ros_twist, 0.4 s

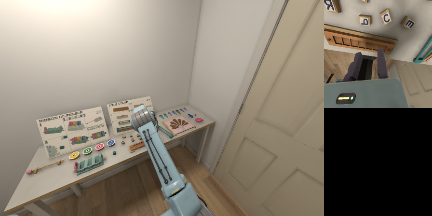R 690 -65 91, -1 0 -100, 43 -90 0, 37. Camera 20 142 730, 76 -41 -50, -47 -88 0

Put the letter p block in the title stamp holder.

twist: {linear: {x: 0.081, y: 0.054, z: -0.054}, angular: {x: 0.00, y: 0.00, z: -0.60}}
gripper: {position: 0.037}
